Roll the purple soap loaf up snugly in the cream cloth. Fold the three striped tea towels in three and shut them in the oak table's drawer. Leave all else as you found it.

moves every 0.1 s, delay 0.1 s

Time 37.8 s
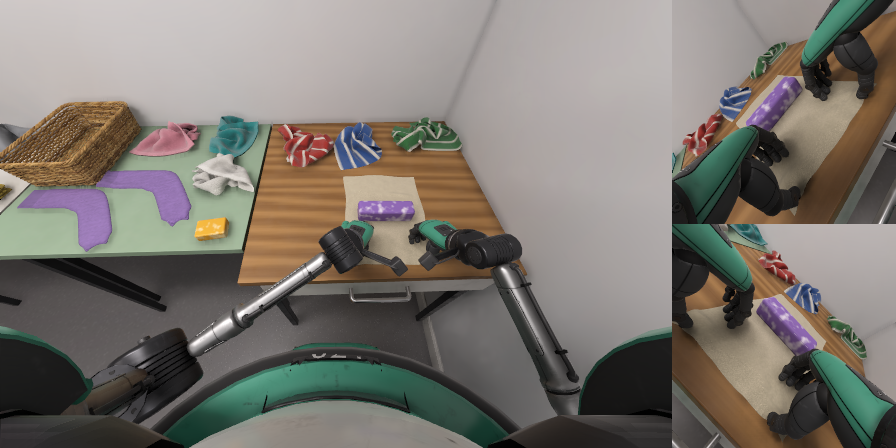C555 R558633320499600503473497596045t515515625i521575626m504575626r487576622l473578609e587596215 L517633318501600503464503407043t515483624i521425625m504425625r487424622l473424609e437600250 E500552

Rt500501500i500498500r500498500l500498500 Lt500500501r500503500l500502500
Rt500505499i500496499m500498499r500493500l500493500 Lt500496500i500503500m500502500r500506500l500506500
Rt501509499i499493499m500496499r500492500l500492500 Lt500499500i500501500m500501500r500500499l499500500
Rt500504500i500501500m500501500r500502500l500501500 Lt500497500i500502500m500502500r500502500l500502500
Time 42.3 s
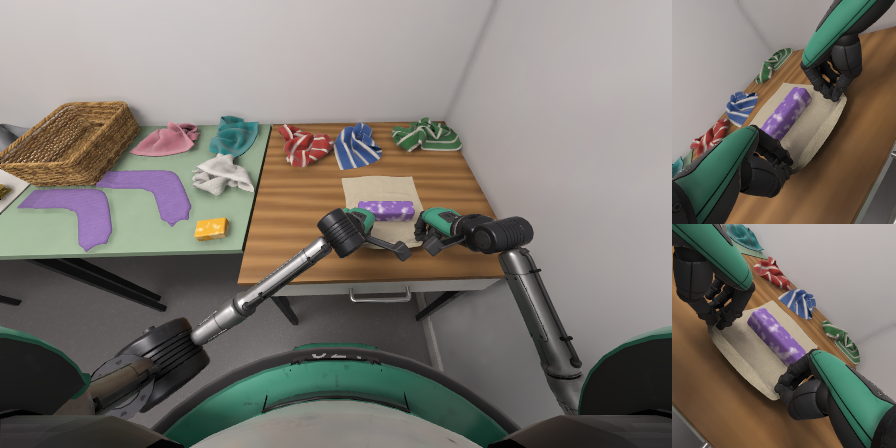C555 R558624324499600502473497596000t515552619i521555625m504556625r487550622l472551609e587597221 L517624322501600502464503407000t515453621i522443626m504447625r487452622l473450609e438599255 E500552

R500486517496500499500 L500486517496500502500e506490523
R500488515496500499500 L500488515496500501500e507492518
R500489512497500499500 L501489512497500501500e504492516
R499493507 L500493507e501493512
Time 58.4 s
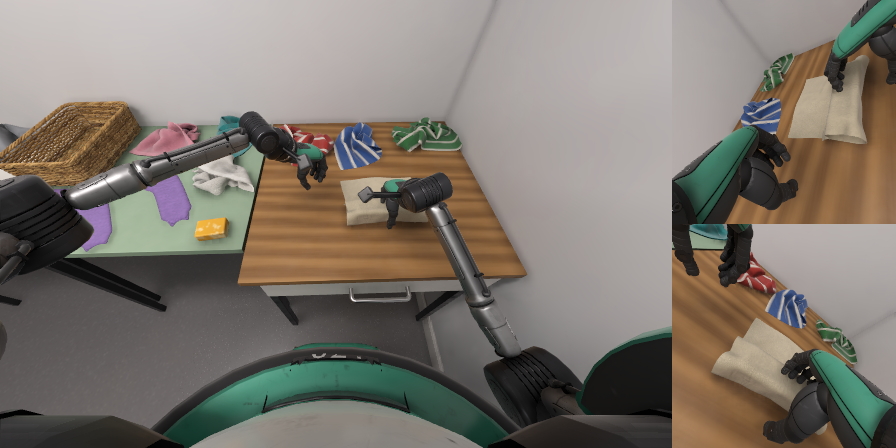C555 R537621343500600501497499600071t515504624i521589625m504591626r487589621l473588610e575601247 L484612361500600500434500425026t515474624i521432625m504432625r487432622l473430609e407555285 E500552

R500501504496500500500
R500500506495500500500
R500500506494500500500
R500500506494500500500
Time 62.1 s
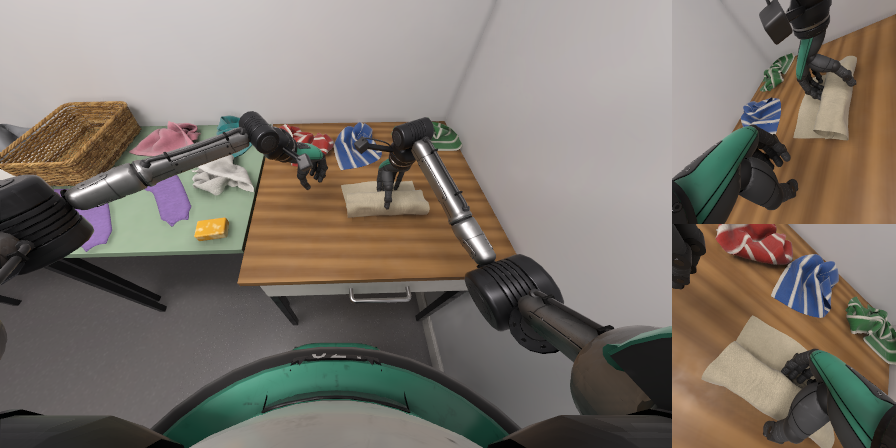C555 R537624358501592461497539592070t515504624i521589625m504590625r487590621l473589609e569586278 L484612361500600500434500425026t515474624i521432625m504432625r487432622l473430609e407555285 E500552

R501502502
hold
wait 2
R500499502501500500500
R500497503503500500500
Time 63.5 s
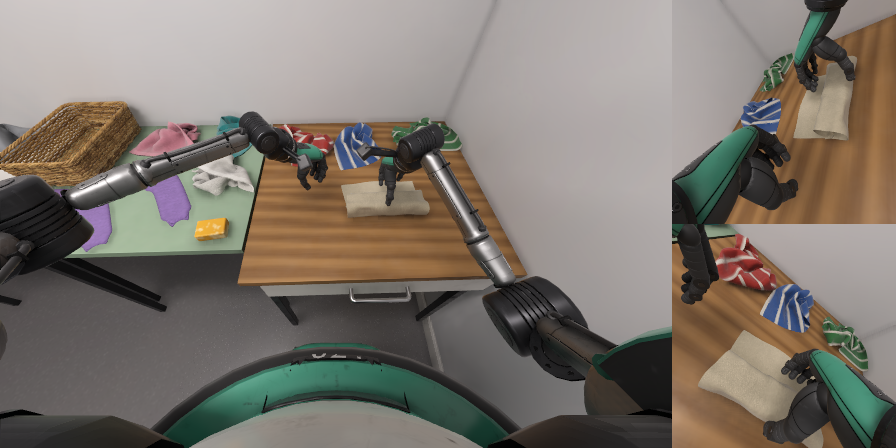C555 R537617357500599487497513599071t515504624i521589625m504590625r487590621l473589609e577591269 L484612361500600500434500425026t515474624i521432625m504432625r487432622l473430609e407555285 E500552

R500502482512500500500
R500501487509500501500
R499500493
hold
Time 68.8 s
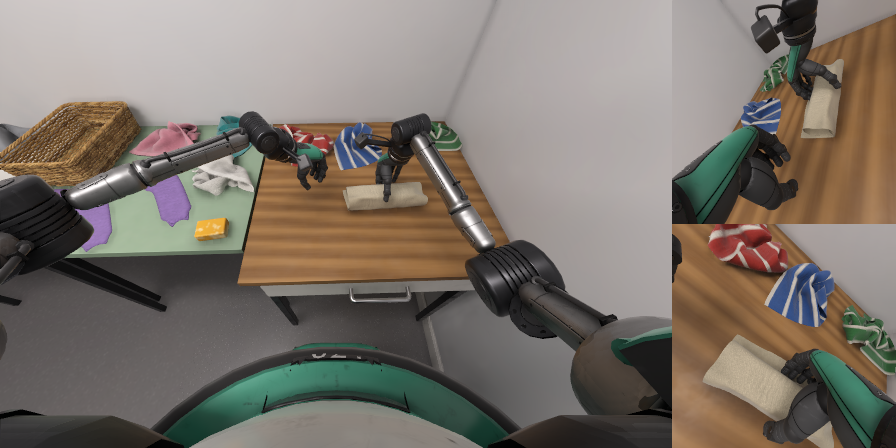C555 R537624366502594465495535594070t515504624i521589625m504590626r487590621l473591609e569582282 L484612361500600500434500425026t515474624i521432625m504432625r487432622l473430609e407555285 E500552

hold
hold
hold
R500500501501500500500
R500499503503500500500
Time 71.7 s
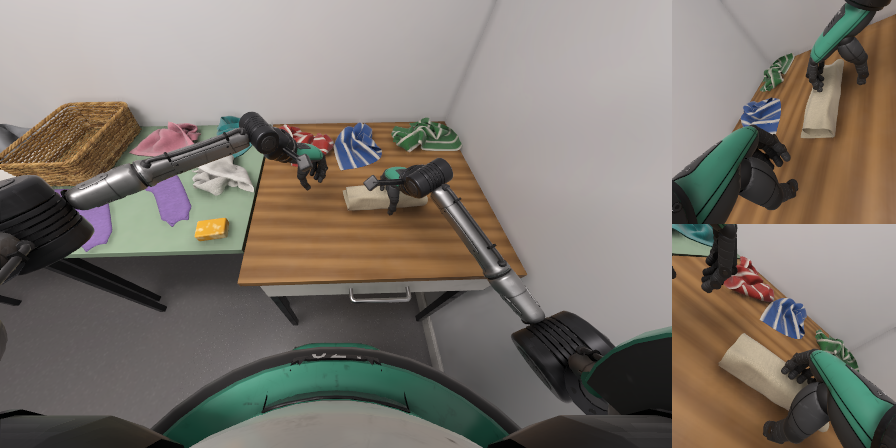C555 R538621354499600505490495599071t515504624i521590625m504590626r487590621l473591609e586593258 L484612361500600500434500425026t515474624i521432625m504432625r487432622l473430609e407555285 E500552

R500501503498499499500
R500500504497500499500
R499500505
R499500505498500500500
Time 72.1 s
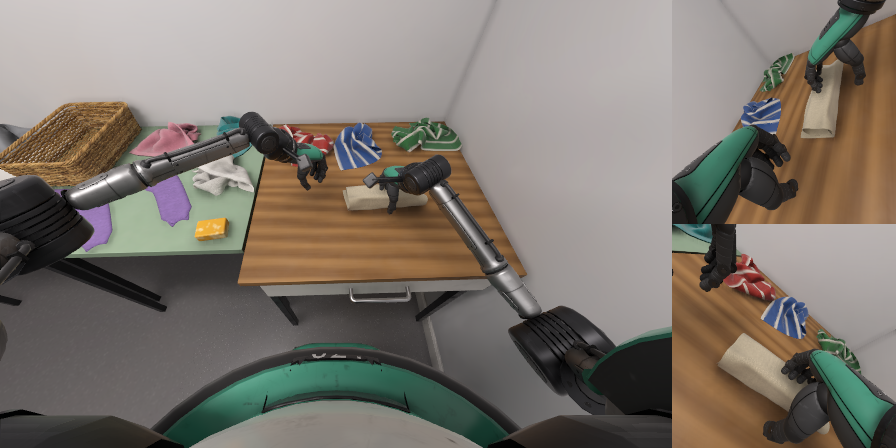C555 R538621356500600503490497599070t515504624i521590625m504589625r487590621l473591609e585593260 L484612361500600500434500425026t515474624i521432625m504432625r487432622l473430609e407555285 E500552

R500500504498500500500
R500500503498500500500
hold
R500501501m500502500
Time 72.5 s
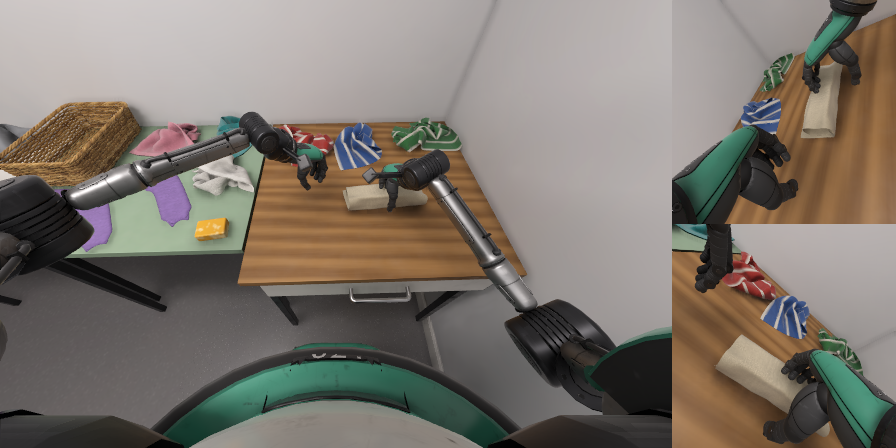C555 R538621357500600501490499599070t515504624i521590625m504588625r487590621l473591609e584592262 L484612361500600500434500425026t515474624i521432625m504432625r487432622l473430609e407555285 E500552

hold
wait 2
R500500502498500500500m499503501
R499500503
R499500506497500500500
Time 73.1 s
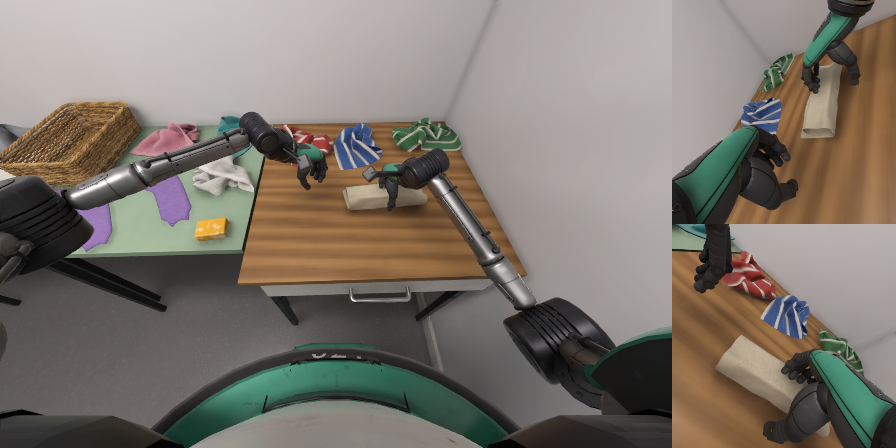C555 R538621358500600499490501599070t515504624i521590625m504589625r487590621l473591609e584592263 L484612361500600500434500425026t515474624i521432625m504432625r487432622l473430609e407555285 E500552

R500499507496500500500
R500499508495500499500
R500499508495500499500m501503500
R500500508495500500500
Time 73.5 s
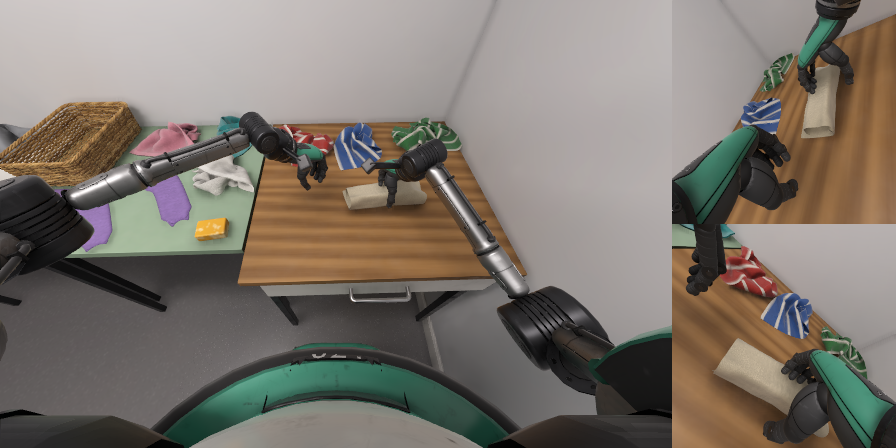C555 R538620360501600494490506599070t515504624i521590625m503589625r487590621l473591609e582591267 L484612361500600500434500425026t515474624i521432625m504432625r487432622l473430609e407555285 E500552

R500500508495500500500
R500500508495500500500
R500501509495500500500m500503501
R500502509495500499500
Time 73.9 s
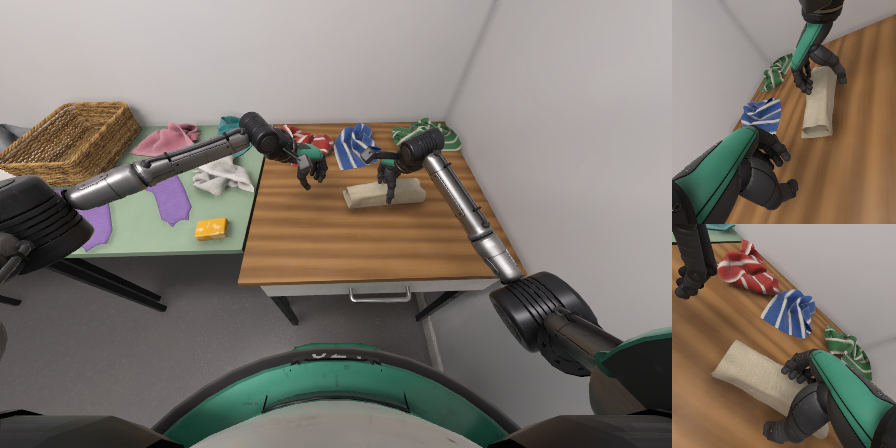C555 R537620363501599488490512599070t515504624i521590625m504589625r487590621l473591609e579588272 L484612361500600500434500425026t515474624i521432625m504432625r487432622l473430609e407555285 E500552

R501503508495500499500
R501504508495500500500i500499500
R501505508494500500500m499505501
R501505508494500499500
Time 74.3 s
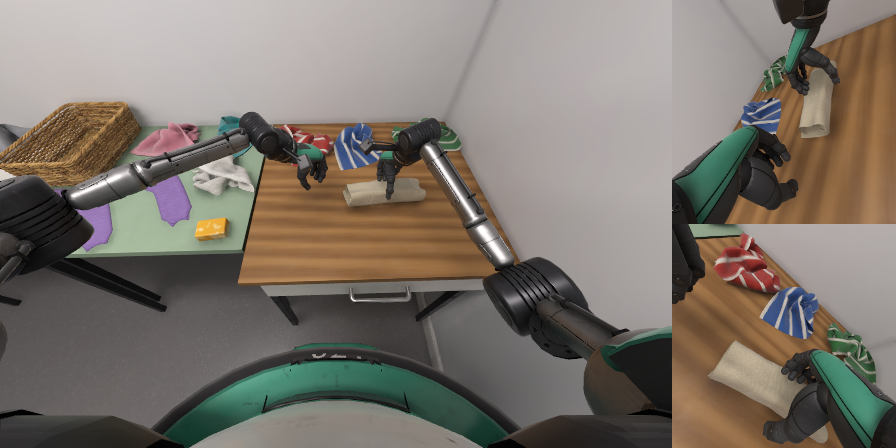C555 R537620367502598482490518598069t515504624i521589625m504586625r487590621l473591609e576586277 L484612361500600501434500425026t515474624i521432625m504432625r487432622l473430609e408555286 E500552

R501507508494500499500m499508501
R501508508493500500500
R501509507493501500500i500501500m499510502
R502510506493501499500
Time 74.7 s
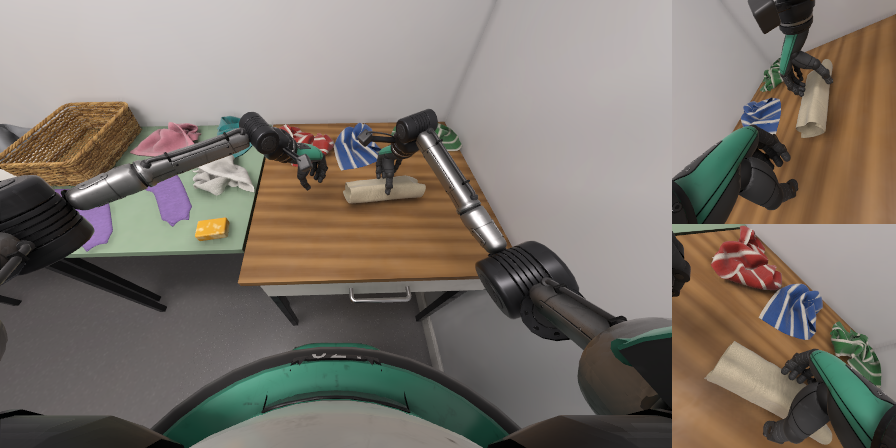C555 R537620370502597476490525596070t515504624i521589625m504589624r487590621l473591609e573582282 L484612361500600501434500425026t515474624i521432625m504432625r487432622l473430609e408555286 E500552

R502511505493500499500
R501507506494500500500i500498500m500499500
R500503506495500500500i500497500m501495499
R499502506i500497501m501494499
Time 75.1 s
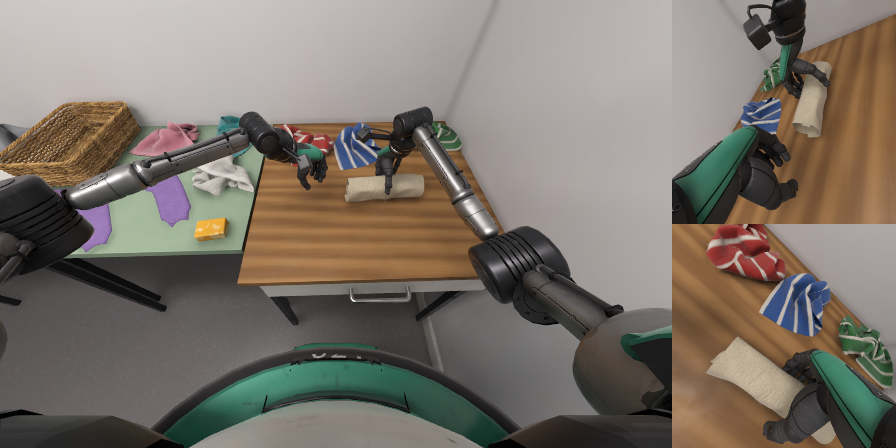C555 R537623372503594467490533594074t515504624i521591625m503595626r487590621l473591609e570579286 L484612361500600500434500425026t515474624i521432625m504432625r487432622l473430609e407555285 E500552

R499502506i500499501
R499503505499500500500
R499501504
R500500502
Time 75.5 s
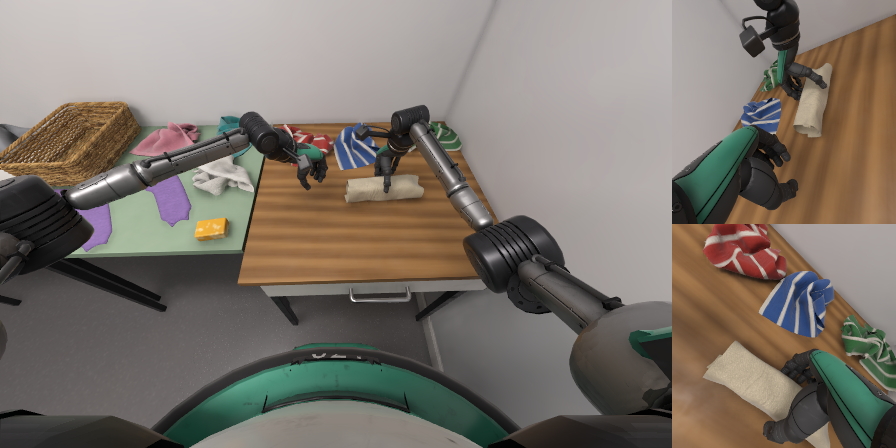C555 R537624374503594465490535593070t515504624i521589626m504590625r487590621l473591609e567576289 L484612361500600500434500425026t515474624i521432625m504432625r487432622l473430609e407555285 E500552

hold
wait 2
R500500502502500500500
R500500504503500500500
R500499506505500500500
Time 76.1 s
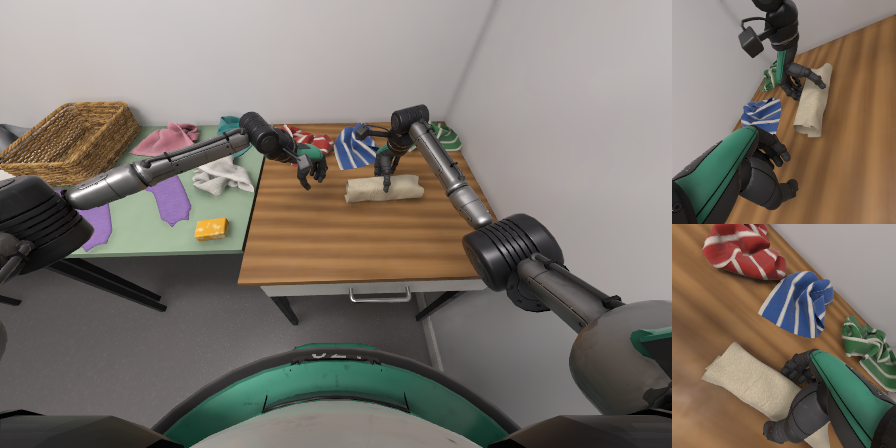C555 R537624375503594466490534593070t515504624i521589626m504590625r487590621l473591609e567575289 L484612361500600500434500425026t515474624i521432625m504432625r487432622l473430609e407555285 E500552

R500496506507500500500
R500489502510500501500
R501482497511500501500
R501479493512500501500
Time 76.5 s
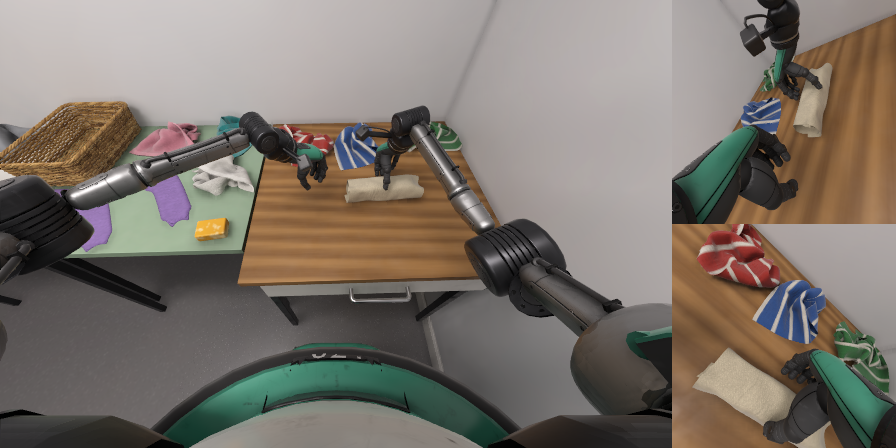C555 R537622377503597475490525596070t515504624i521589626m504590625r487590621l473591609e569577287 L484612361500600500434500425026t515474624i521432625m504432625r487432622l473430609e407555285 E500552

R501481491512500501500
R501486491511500501500
R500491492509500501500
R500495495505500501500
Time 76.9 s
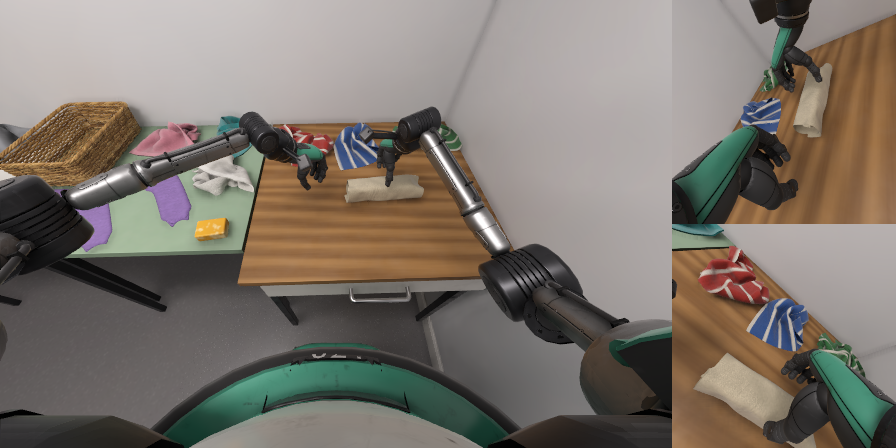C555 R537615375501600492490508599070t515504624i521589626m504590625r487590621l473591609e575583280 L484612361500600500434500425026t515474624i521432625m504432625r487432622l473430609e407555285 E500552

hold
hold
hold
R499503500500500500500t500494500i500507499m500506500r500507500l499506498
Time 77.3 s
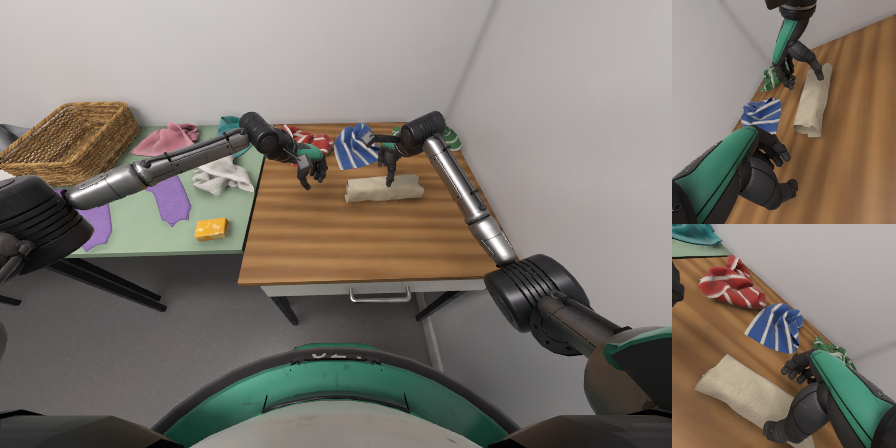C555 R537614374500600496490504599070t515504624i521589626m504590625r487590621l473591609e577585277 L484612361500600500434500425026t515474624i521432625m504432625r487432622l473430609e407555285 E500552

R499506500501500500500t500493500m500507500l499506497
R498509499502500500500e503502496
R497512499502501500500i500502500
R497513499502501500500
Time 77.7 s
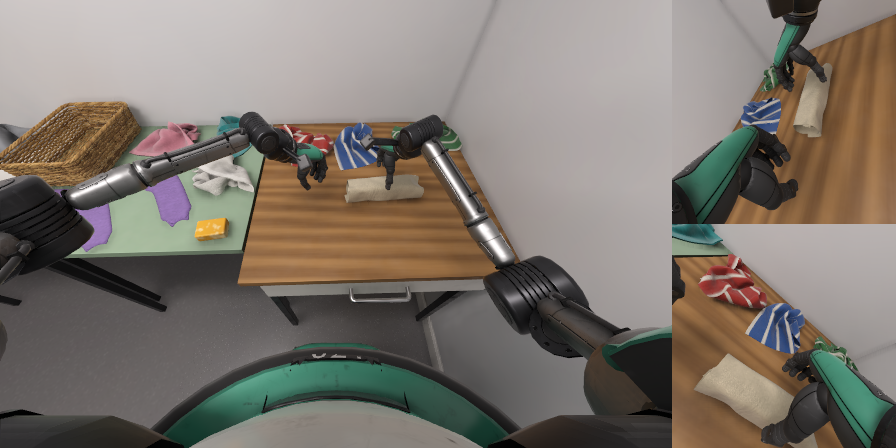C555 R537616374501600498490502599083t515498624i521595625m504596625r487596621l473594607e577585277 L484612361500600500434500425026t515474624i521432625m504432625r487432622l473430609e407555285 E500552

R498514499
R499514499501500501500
R499516499
R499516500
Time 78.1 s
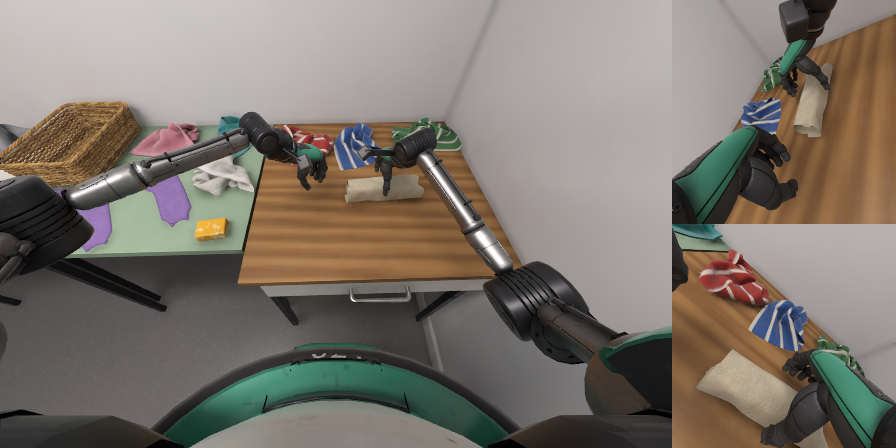C555 R536622374500600500491500600084t515497624i521596625m504597625r487596621l473594608e577587275 L484612361500600500434500425026t515474624i521432625m504432625r487432622l473430609e407555285 E500552

R499515500
R500512500
R500509500
R500505500
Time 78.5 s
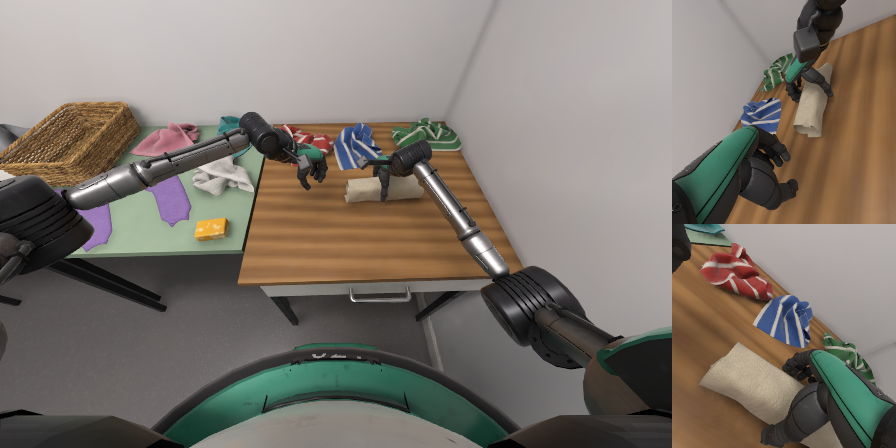C555 R536628373500600500491500600084t515497624i521596625m504597625r487596621l473594608e576588273 L484612361500600500434500425026t515474624i521432625m504432625r487432622l473430609e407555285 E500552

hold
hold
hold
Rt500505500i500494500m500495500r500494500l500494502
hold
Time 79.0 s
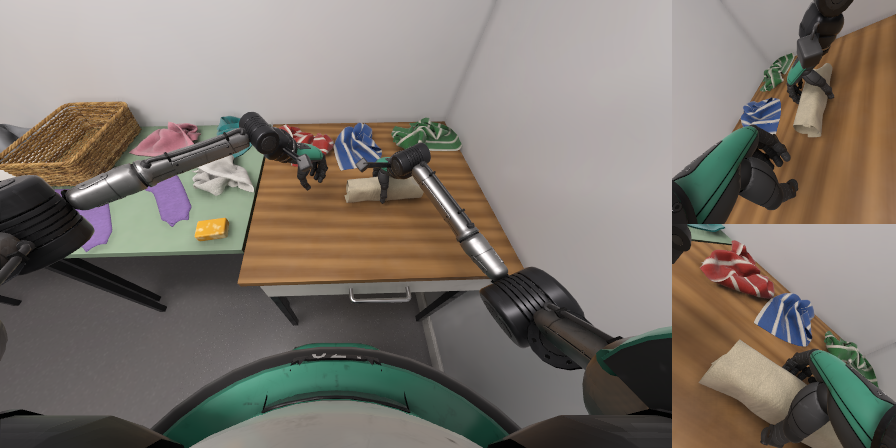C555 R536629374500600500491500600084t515497624i521596625m504596625r487596621l473593608e576588273 L484612361500600500434500425026t515474624i521432625m504432625r487432622l473430609e407555285 E500552

Rt500505500m500495500l500494501
Rt500505500i500494500m500495500r500494500
Rt500505500i500494500m500495500l499501499
Rt500505500i500494500m500495500r500495500l499502499
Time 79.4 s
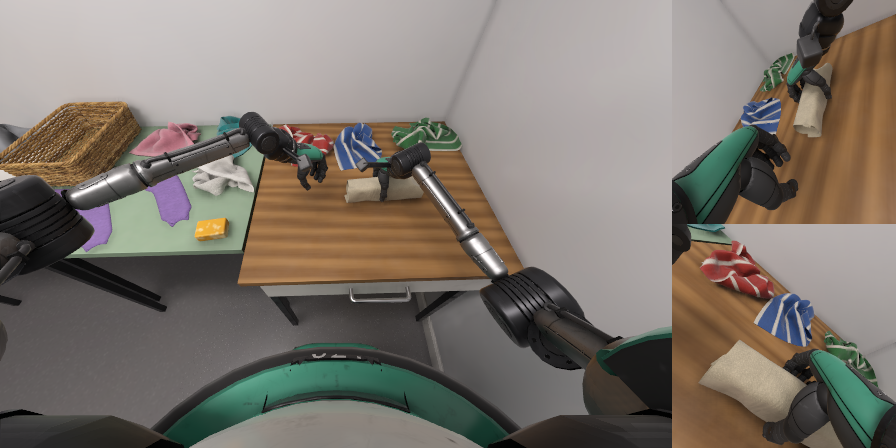C555 R536629374500600500491500600070t515504624i521588625m504590625r487588621l474584611e576588273 L484612361500600500434500425026t515474624i521432625m504432625r487432622l473430609e407555285 E500552

Rt500505500i500495500m500495500r500495500l499502498
Rt500505500i500495500m500495500r500495500
Rt500505500i500495500m500495500r500495500l499507498
Rt500505500i500495500m500495500r500495500
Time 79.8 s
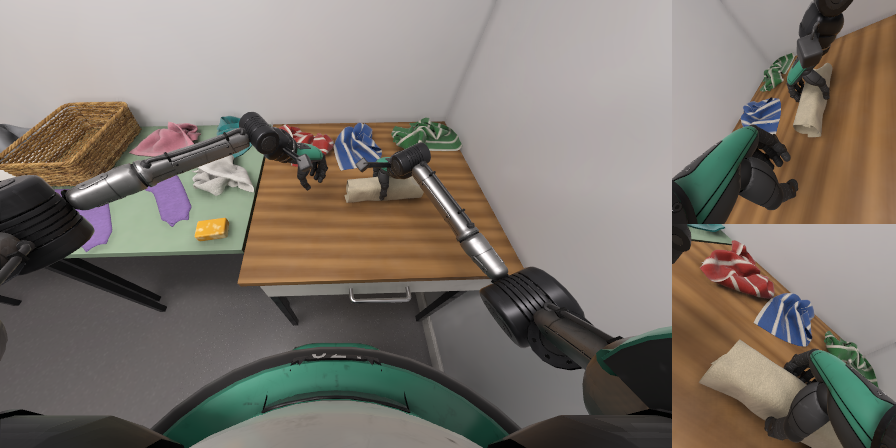C555 R536629374500600500491500600058t515509624i521581625m504584625r487582621l473585609e576588273 L484612361500600500434500425026t515474624i521432625m504432625r487432622l473430609e407555285 E500552

Rt500505500i500495500m500495500r500495500
Rt500504500i500495500m500495500r500495500
Rt500504500i500495500m500495500r500495500
Rt500504500i500495500m500495500r500495500
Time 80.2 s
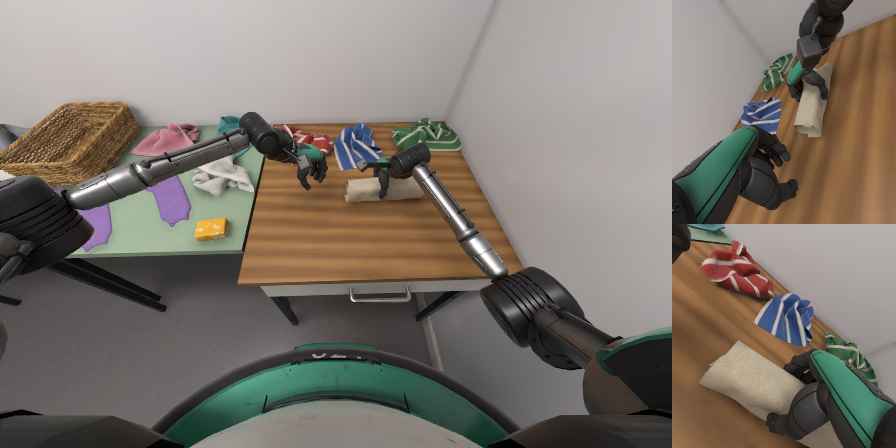C555 R536629374500600500491500600048t515514624i521577625m504578625r487577622l472591609e576588273 L484612361500600500434500425026t515474624i521432625m504432625r487432622l473430609e407555285 E500552

Ri500495500m500495500r500495500
Rt499500500i500494500m500495500r500495500
Rm500494500r500495500
Rt500501500i500494500m500494500r501494500
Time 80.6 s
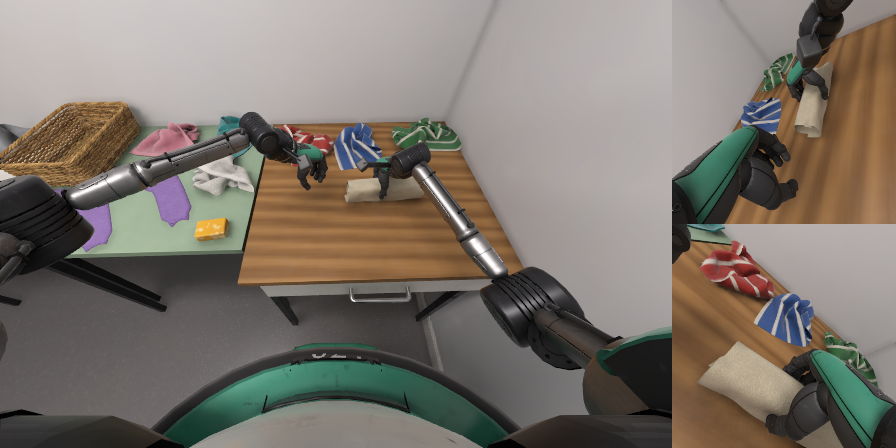C555 R536629374500600500491500600048t515511625i521574626m504574626r487574622l472591609e576588273 L484612361500600500434500425026t515474624i521432625m504432625r487432622l473430609e407555285 E500552

Rt500501500i500493500m500494500r501494500
Rt500501500i500493500m500493499r500494499
Rt500501500i500492499m500493499r500493499
Rt500501500i500491499m500493499r500493499
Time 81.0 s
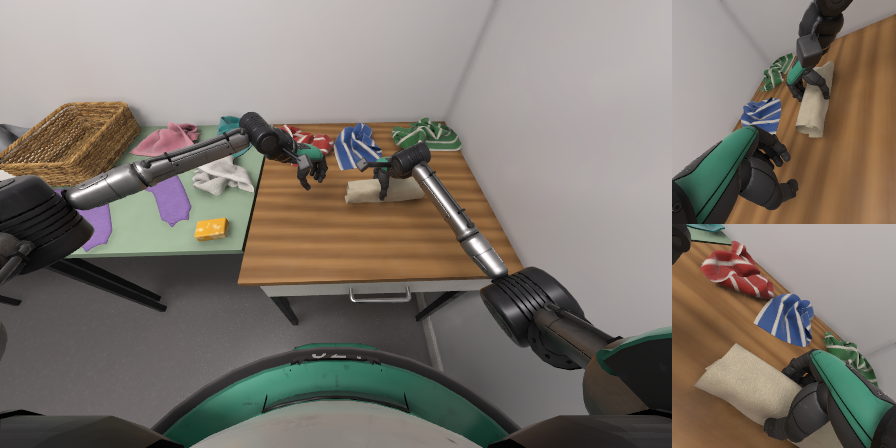C555 R536629374500600500491500600048t515507625i521569626m504570626r487569622l472591609e576588273 L484612361500600500434500425026t515474624i521432625m504432625r487432622l473430609e407555285 E500552

Rt500501500i500491499m500493499
Ri499497499m500493499r500494500
Rt499503500m500493499r500494500
Rt499503500m500493499r500494500
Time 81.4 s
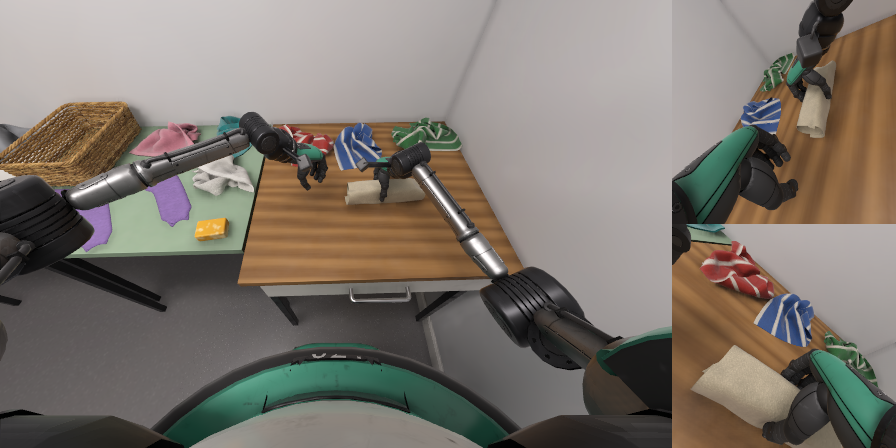C555 R536629374500600500491500600048t516502624i521565626m504565626r487565622l472591609e576588273 L484612361500600500434500425026t515474624i521432625m504432625r487432622l473430609e407555285 E500552

Rt500504501i500498500m500498499r500494499
Rt500513500i500495499m500497498
Rt500504500i500498500m500497499l500498500
Rt499502500i500495500m500498499r501497499l501495500
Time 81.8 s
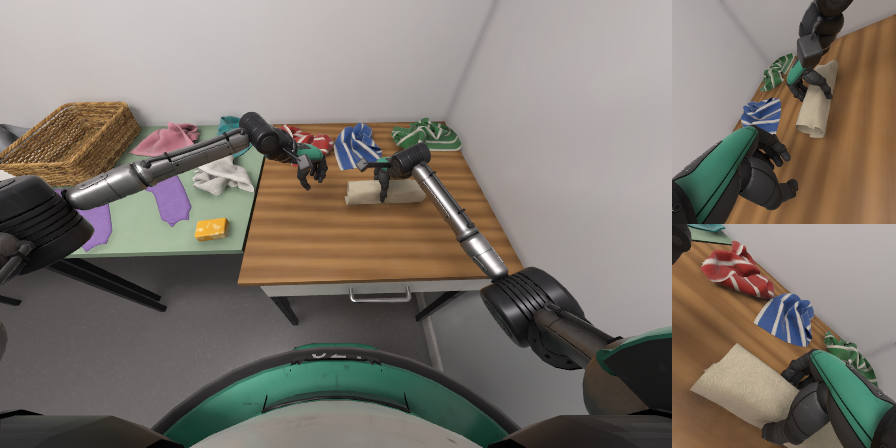C555 R536629374500600500490500600047t516501624i521564625m504564626r487562623l472591609e576588273 L484612361500600500434500425026t515474624i521432625m504432625r487432622l473430609e407555285 E500552

Rt499509501i500496499m500497499l501492500
Rt500517500i500492498m500495498r501496498l500489500
Rt500526499i500489496m500493497r500495498l500486500
Rl500483500
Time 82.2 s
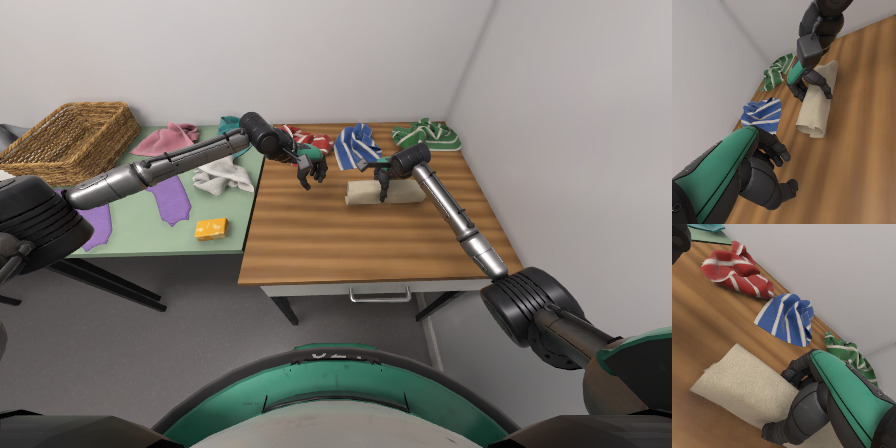C555 R536629374500600500491500600047t516501624i521564626m504563626r488562622l472579609e576588273 L484612361500600500434500425026t515474624i521432625m504432625r487432622l473430609e407555285 E500552

Rr500496499l500482500
hold
Rt500526499
Ri499488496
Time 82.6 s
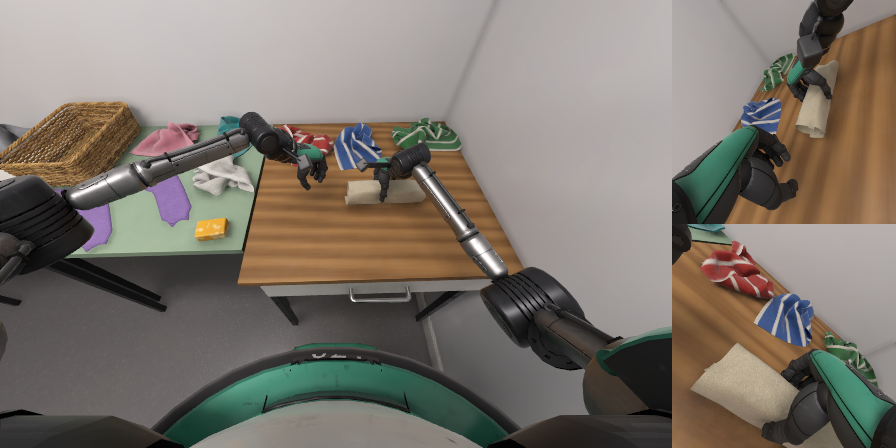C555 R536629374500600500491500600047t516502624i521564626m503563626r487562622l472561609e576588273 L484612361500600500434500425026t515474624i521432625m504432625r487432622l473430609e407555285 E500552

hold
hold
R506500500
R512500501
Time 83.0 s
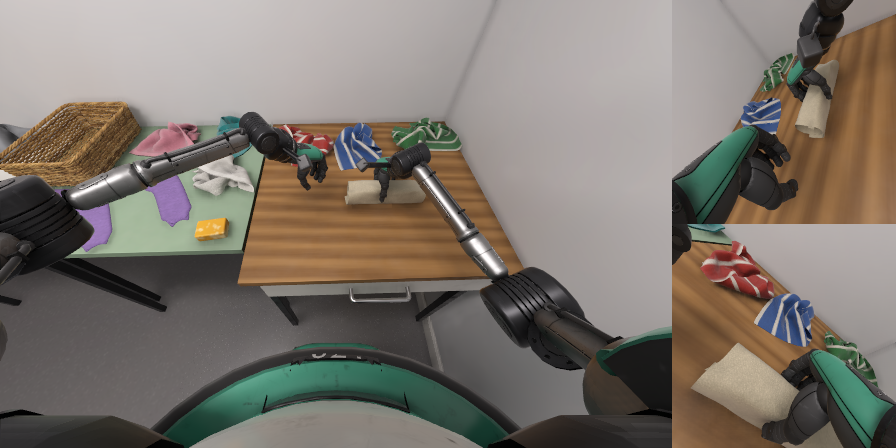C555 R536629374500600500490500600047t516502624i521564625m503563626r487562622l472561609e576588273 L484612361500600500434500425026t515474624i521432625m504432625r487432622l473430609e407555285 E500552

R520500501500501499500
R525500501r501496499
R528499501500501500500
R529499502
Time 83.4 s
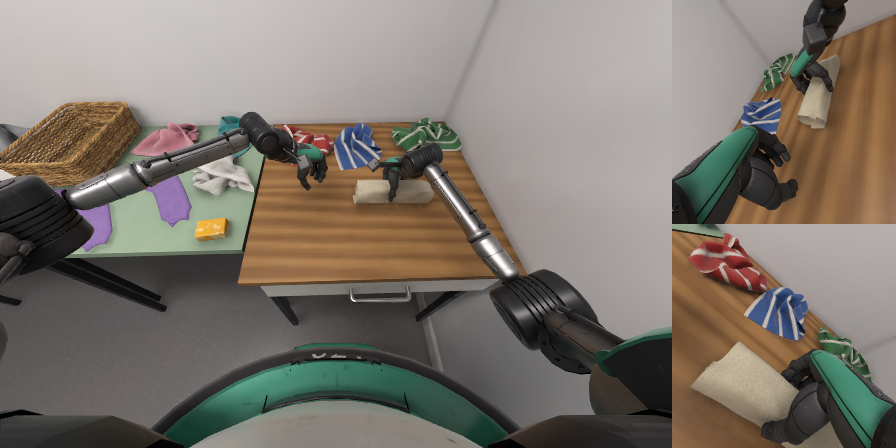C555 R544629374500600500491500600047t517502624i521564625m503563626r487561622l472560609e579588272 L484612361500600500434500425026t515474624i521432625m504432625r487432622l473430609e408555285 E500552

R528500501500501500500
R528500501
R528499501500501500500
R528500501500501500500
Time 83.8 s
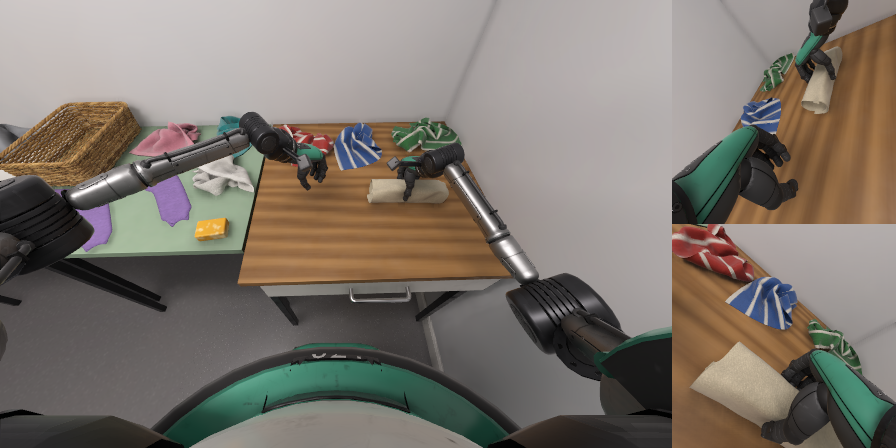C555 R556629375500600500493500600047t517502624i521564626m503563626r488561622l472560609e584587271 L484612361500600500434500425026t515474624i521432625m504432625r487432622l473430609e408555285 E500552

R529500501
R528500500500501500500
R528500500
R527500501
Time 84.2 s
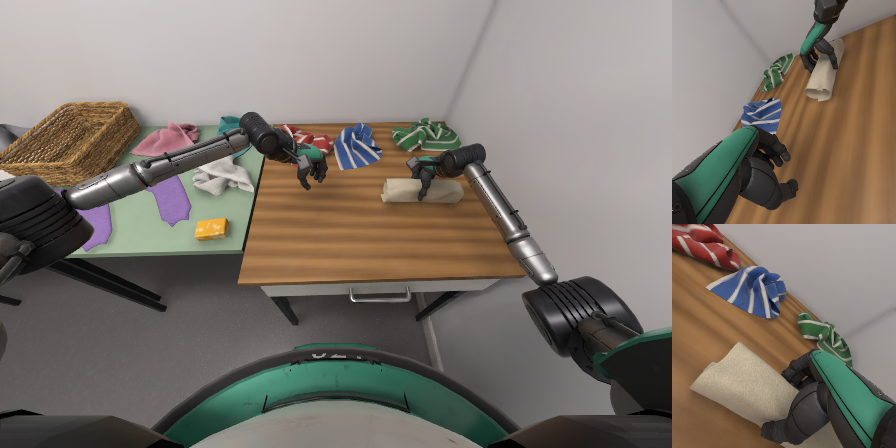C555 R567629375500600500494500600047t517502624i521564626m503563626r488561622l472560609e589586269 L484612361500600500434500425026t515474624i521432625m504432625r487432622l473430609e407555285 E500552

R528500501
R528500501500501500500
R523500500
R516500500
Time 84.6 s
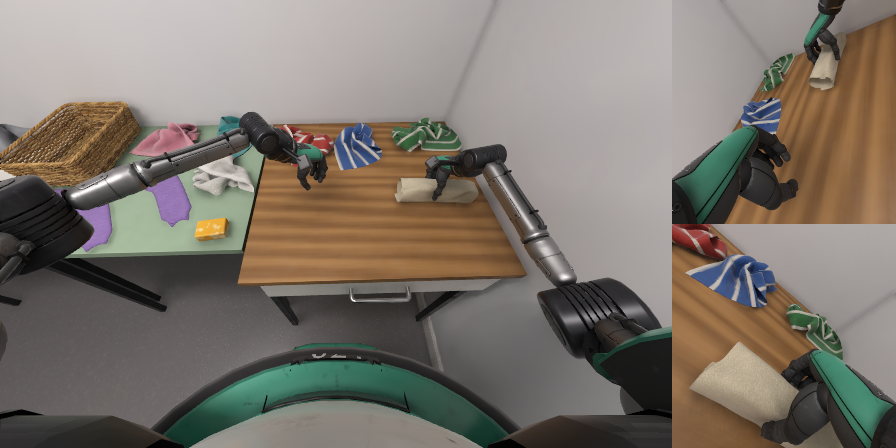C555 R578629376500600500495500600047t517502624i521564626m503563626r488561622l472560609e593584268 L484612361500600500434500425026t515474624i521432625m504432625r487432622l473430609e407555285 E500552

R509500500
hold
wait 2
Rt499524499i500490497m501495498r500498499l500501500
Rt498514501i500505501m501509501r499511501l499512502
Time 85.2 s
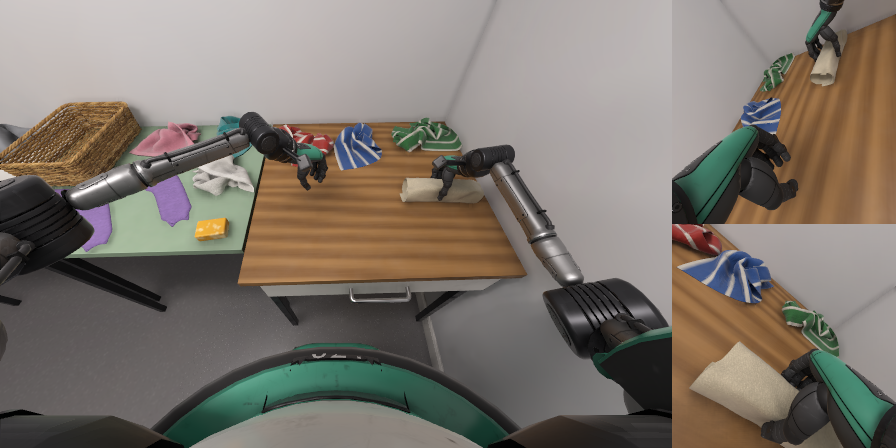C555 R581629376500600500495500600047t517502624i521564626m503563626r488561622l472560609e595583268 L484612361500600500434500425026t515474624i521432625m504432625r487432622l473430609e408555285 E500552

Rt498499501i500525501m500526501r500529501l497527501
Rt498491500i500533500m500532500r500535500l499531497
R500500500t499486499i500530498m500524499l501523495
Rt500491499i500514498m500514498r500514498
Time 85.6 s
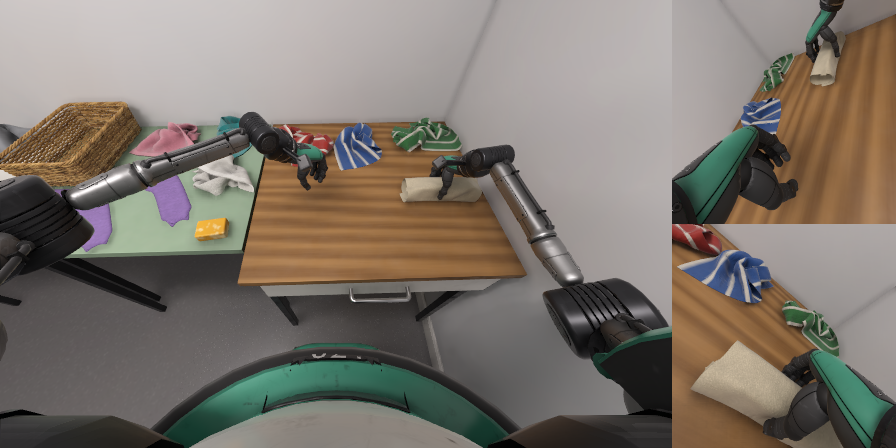C555 R581629376500600500495500600068t515503625i521585627m504585627r487586624l469585611e595583268 L484612361500600500434500425026t515474624i521432625m504432625r487432622l473430609e407555285 E500552

Rl502508497
Rl500507497
Rt500501500l500506497
hold
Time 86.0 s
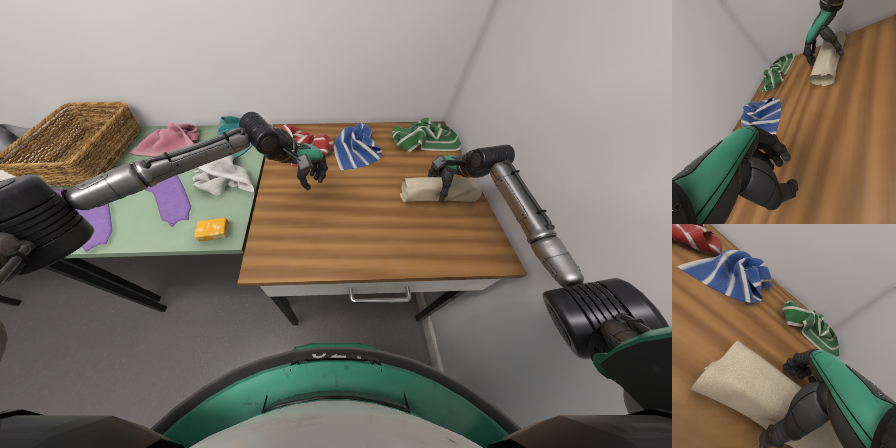C555 R581629376500600500495500600091t515493624i521599625m504599625r487600622l473597606e595583268 L484612361500600500434500425026t515474624i521432625m504432625r487432622l473430609e407555285 E500552

hold
R500497499
R500494498
R500491497
